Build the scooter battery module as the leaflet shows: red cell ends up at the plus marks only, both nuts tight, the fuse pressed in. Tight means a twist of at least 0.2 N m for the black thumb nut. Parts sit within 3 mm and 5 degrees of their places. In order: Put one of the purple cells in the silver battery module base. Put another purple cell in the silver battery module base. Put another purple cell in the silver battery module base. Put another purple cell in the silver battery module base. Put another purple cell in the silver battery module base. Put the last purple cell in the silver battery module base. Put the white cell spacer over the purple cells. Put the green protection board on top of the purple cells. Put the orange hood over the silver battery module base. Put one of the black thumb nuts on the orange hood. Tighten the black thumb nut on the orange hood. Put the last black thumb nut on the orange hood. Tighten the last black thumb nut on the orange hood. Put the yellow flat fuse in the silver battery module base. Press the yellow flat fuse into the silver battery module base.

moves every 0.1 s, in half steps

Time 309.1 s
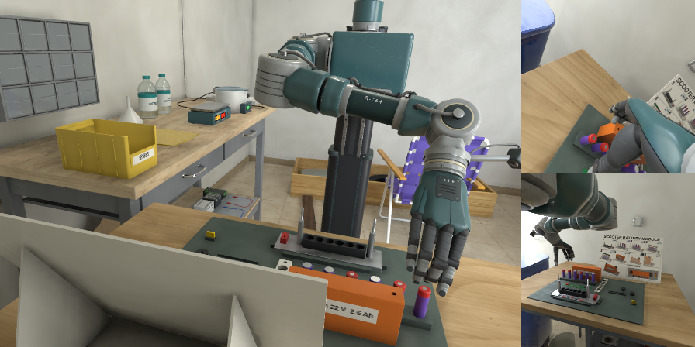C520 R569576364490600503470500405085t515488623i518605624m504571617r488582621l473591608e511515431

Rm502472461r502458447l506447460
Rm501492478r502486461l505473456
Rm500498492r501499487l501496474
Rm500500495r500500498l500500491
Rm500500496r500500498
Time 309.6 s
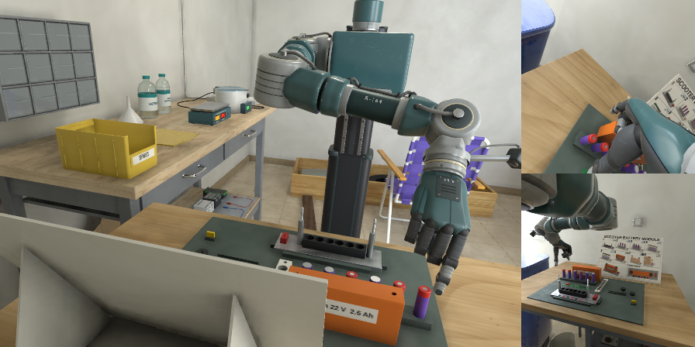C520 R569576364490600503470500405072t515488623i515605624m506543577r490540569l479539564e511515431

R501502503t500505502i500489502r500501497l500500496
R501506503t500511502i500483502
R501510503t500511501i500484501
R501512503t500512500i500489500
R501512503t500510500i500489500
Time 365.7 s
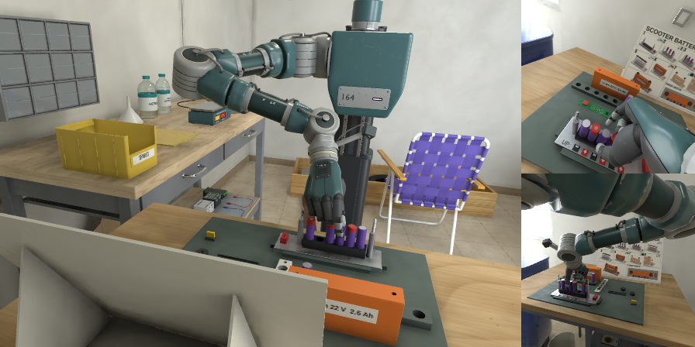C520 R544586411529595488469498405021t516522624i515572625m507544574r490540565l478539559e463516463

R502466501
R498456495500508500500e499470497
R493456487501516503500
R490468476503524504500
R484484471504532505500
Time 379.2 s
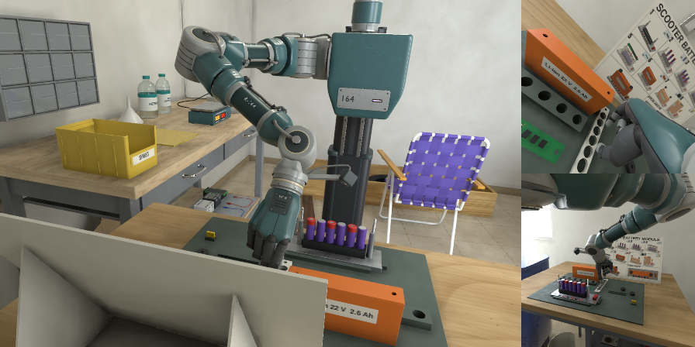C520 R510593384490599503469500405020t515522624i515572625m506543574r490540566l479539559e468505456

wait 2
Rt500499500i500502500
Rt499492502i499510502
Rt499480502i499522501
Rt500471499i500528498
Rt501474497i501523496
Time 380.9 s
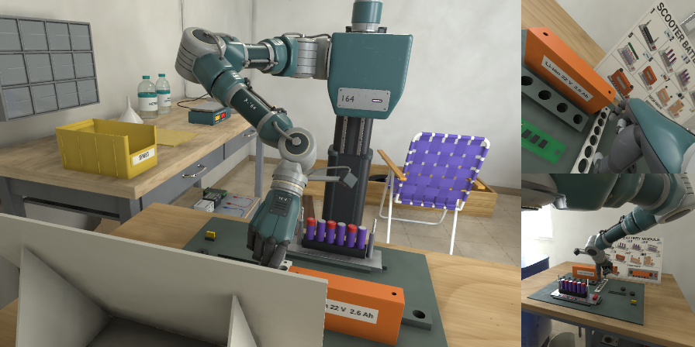C520 R510594384490599503469500405042t516507620i515584618m506543574r490540566l479539559e468506456

R504504502t500504491i500497493
R502504501499500502500t499502499i500497498
R502504501t500506501i501492497m500500498r500500498l500501498
R502504501t500501499i500500499m500500501r501500500l500500501
R504504502m500500501r500500501l500500501
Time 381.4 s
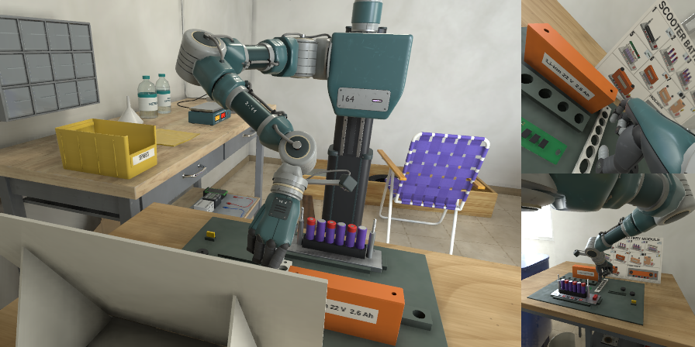C520 R509595384489599503469499405028t515517610i516575609m506543573r490540565l479539558e468507455

R504506502r500500501
hold
R502504501t500499500
R502504501
R504506502
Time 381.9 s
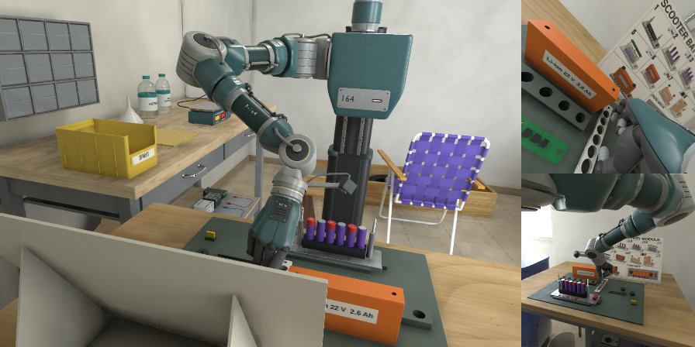C520 R510597384489599503469500405031t516515608i516579609m506543574r490540566l479539560e468508455

R504504502
R504504502
R502506501
R502514501
R502520501
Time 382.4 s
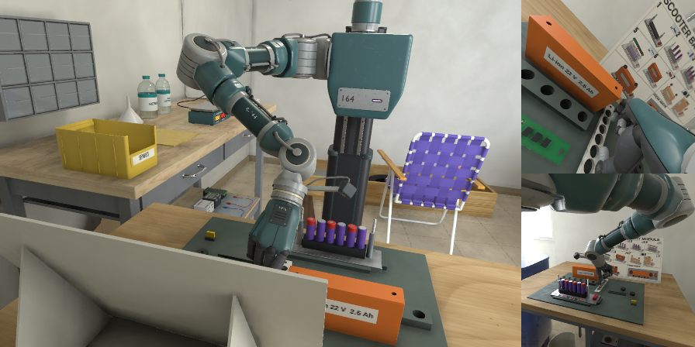C520 R510598384489599503469500405032t516514608i516579609m506543574r490540566l479539560e469510455

R502528501e509512491
R502528501e508516493
R504518502e504512497
hold
hold
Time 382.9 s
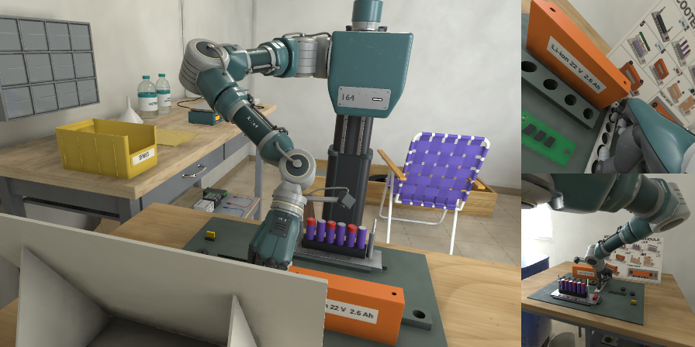C520 R510604383489599503469500405031t515515608i516579609m506543574r490540566l479539560e470512454

hold
Rt501503499i500497499
Rt502504499i501495499
hold
R502502501t502505500i501495500
Rt501505500i500495500
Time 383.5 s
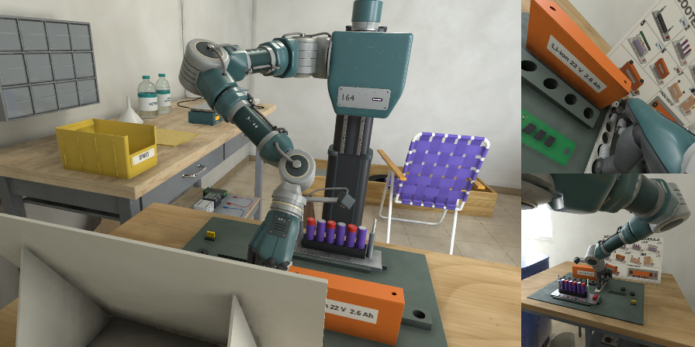C520 R510604384489599503469500405026t516518607i516575608m506543574r490540566l479539560e470512454

Ri500501500
Rt500501499i500498499m500500499
Rt501503499i501496498m500500498r500500498l500500498
Rm500500497r500500497l501500497
Rt500503500m500500497r500500497
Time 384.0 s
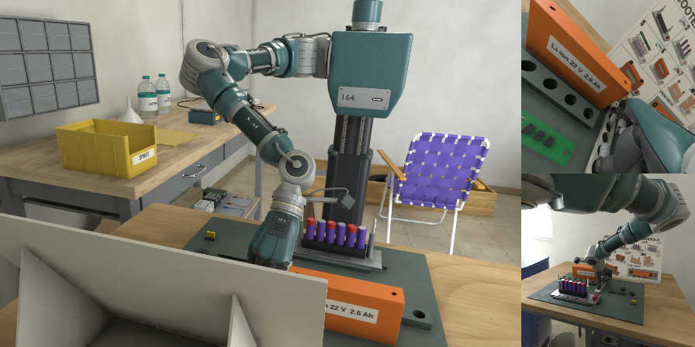C520 R510604383489599503469500405024t516520606i517573607m506543572r490540564l479539558e470512454

Rm500500497r500500497l501500497
Ri500495499m500500497r500500497
Rm500500497r500501498l500501498
R503498504
R503488504
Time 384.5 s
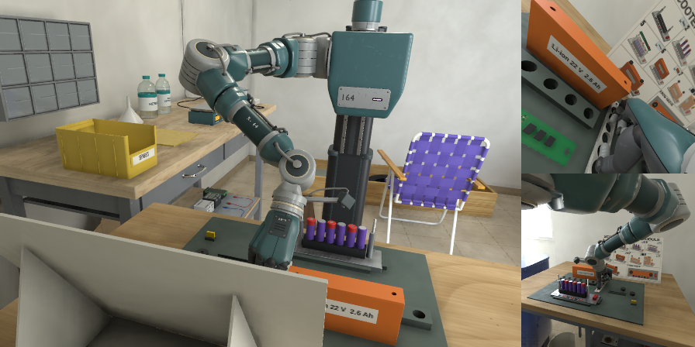C520 R510604384489599503469500405024t516520607i516573608m506544568r490541561l479540555e470512454

R502476501r499501499
R502464501
R502452501t501506498i501493498m500501498r500501498l500501498
R502428501
R505408503500498500500t500507498i501493498m500500497r500501497e487442516
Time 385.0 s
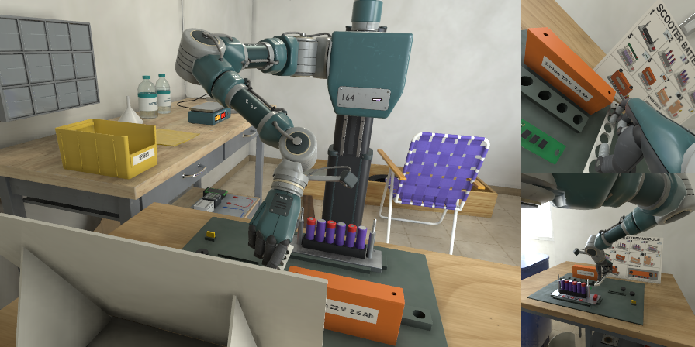C520 R510591383489599503469499405024t517519607i517572608m506544566r490542559l479541553e468506456

R511402508501490498500m500500497l500501498e487436520
R518412514502480496500e482444529
R522440518501472494500e481466531
R524470522501466494500m500501499r500501499
R528490524502464492500
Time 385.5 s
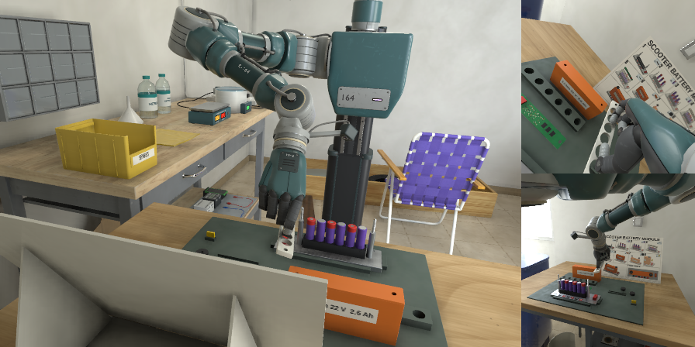C520 R514575388493600502491501400024t516520607i517573608m506545563r490543557l478542551e463495463

R529494522500464491500
R529494522500464491500
R528496524501464494500
R528496524501464494500
R528496524502464492500e492490516
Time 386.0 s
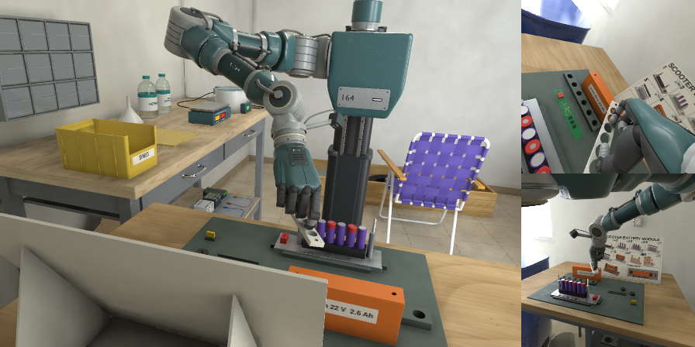C520 R521574393499600501524501403025t516520607i517573608m506545563r490543556l478542551e459494468

R528496524502464492500e496484512
R529496522502464492500
R528498524502464492500
R527496521504464493500
R529496522506464494500
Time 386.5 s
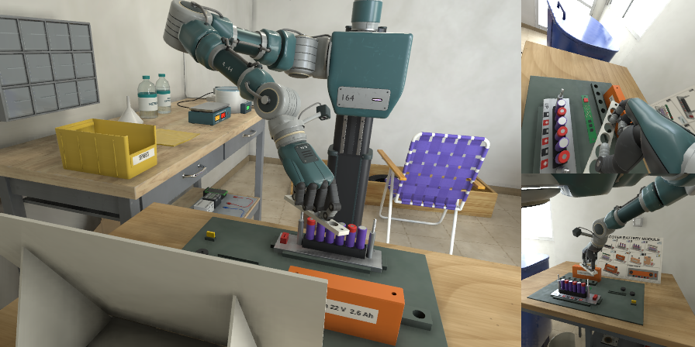C520 R528573399505600504551501414025t516520607i516573608m506545563r490543556l478542551e459491470

R529496522506464494500
R529496522505462496500
R529496522505462496500
R531496523507464495500e500526491
R531496523507464495500e505526487
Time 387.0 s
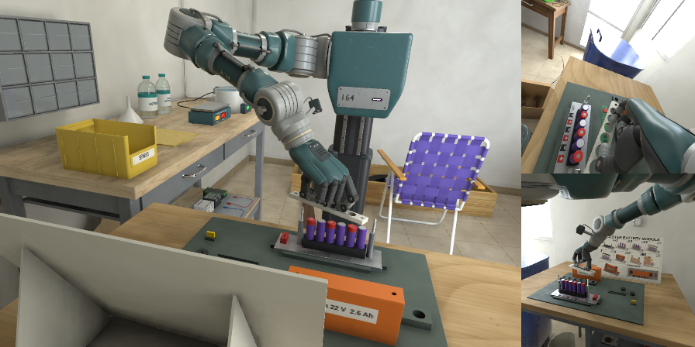C520 R535572405507599512578502438025t516520607i516573608m506545563r490543556l478542551e459495468

R531496523507462495500
R529496522506462494500
R529496522506464494500
R527500521505466496500
R521516516504476497500
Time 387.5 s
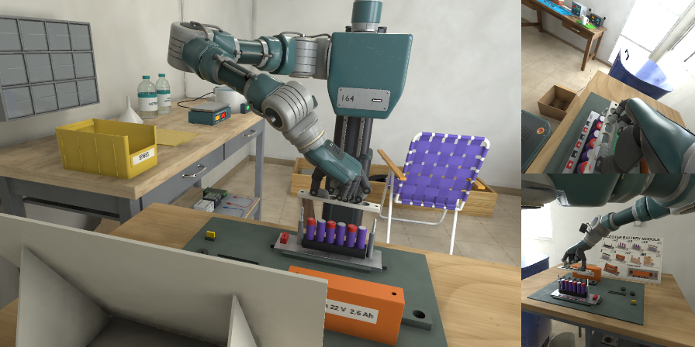C520 R542572411506598518594500466025t516520607i516573608m506545563r490543556l478542551e461502464

R513528509503486499500
R506522506e504514493
hold
hold
R504502502500500500500
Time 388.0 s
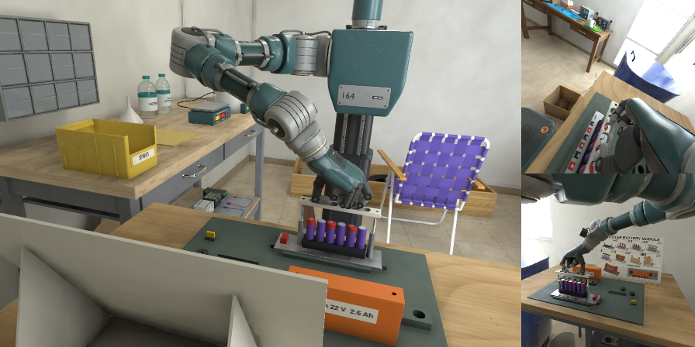C520 R543575412506598520595500470025t516520607i516573608m506545563r490543556l478542551e462505462

hold
R502502501
R502510501505500498500
R501516498509498496500
R503518499
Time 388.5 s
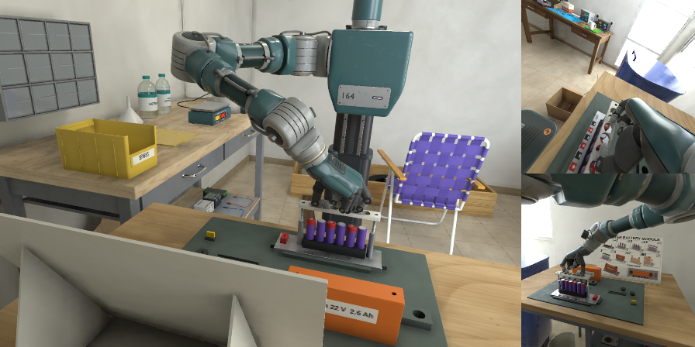C520 R543578411508597524596500470025t516520607i516573608m506545563r490543556l478542551e463507462

R502516501
hold
R502502501
hold
hold
R504512502
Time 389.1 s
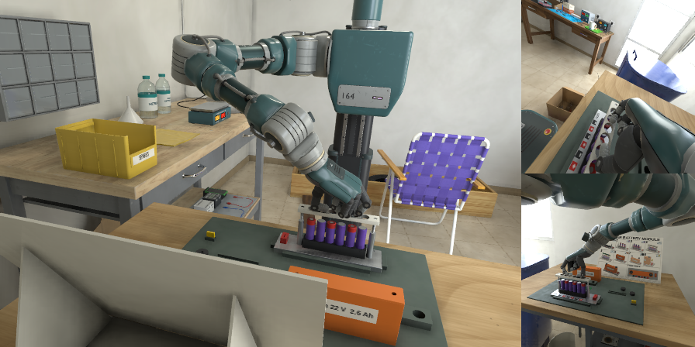C520 R543580411508597524596500471025t516520607i516573608m506545563r490543556l478542551e463509461

R504522502
R502528501
R502524501
R504516502
hold
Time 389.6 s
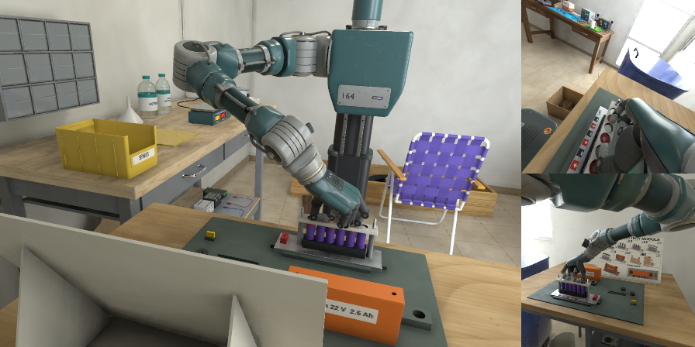C520 R543585411508597524596500471025t516520607i517573608m506545563r490543556l478542551e464512461

hold
hold
R502498501t500504499i501496499
Rt501500500i500499500
Rt500499500i500501500
Rt499498500i499502500
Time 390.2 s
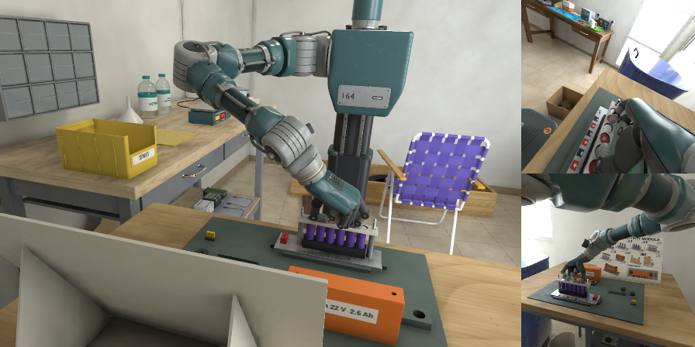C520 R543585411508597524596500471025t517519607i517573608m506545563r490543556l478542551e464512461

Rt499497500i500503500
Rt499494503i499506502m500499504r500498502l500499501
Ri499506502m500499506r500499504l500500503
Ri499504502m500500506r500499504l500499504
Rm500500506r500499507
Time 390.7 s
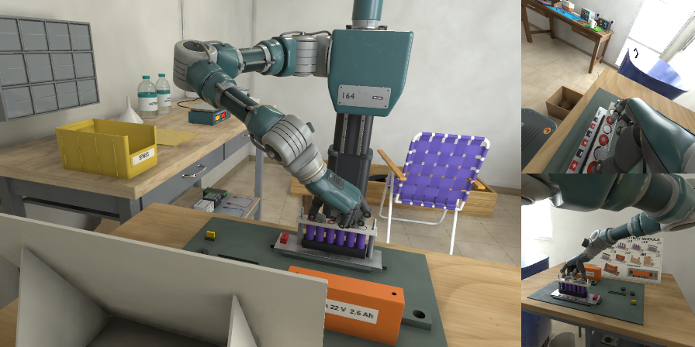C520 R543585411508597523596500470033t516515609i515580610m506544568r490542560l478541554e464512461

Rm500499505l501498505
Rt499497501m500499504r500499504l501498503
Rr500500502l501499503
R501494503m500500501l500500502
R501476503m500500501e495484504
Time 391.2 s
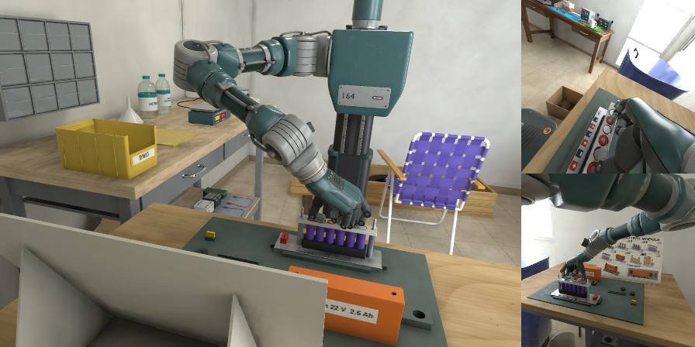C520 R543584411507597524596500471034t515513610i515580610m506543574r490540566l479539559e464512461

R504462502500506500500e495474504
R505458498499516502500t500501500e490466510
R507470495496526503500
R506486492495534504500t500501499
R507496490495538504500
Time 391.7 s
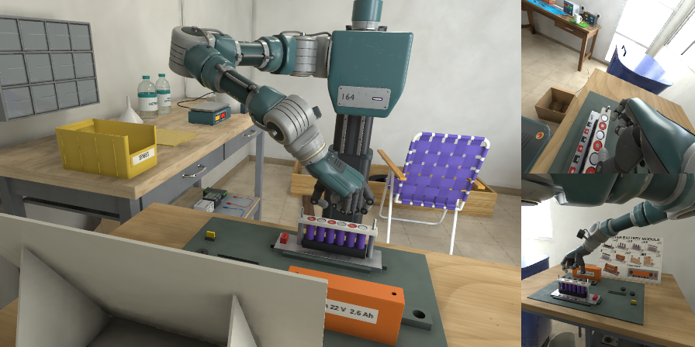C520 R543577410510597520589501455034t515513610i515580611m506543574r490541566l478539560e462503463

R508500489495538504500
R510500490495538504500
R509502491495538504500
R509502491497540505500e512462490
R509502491497540505500e509482491
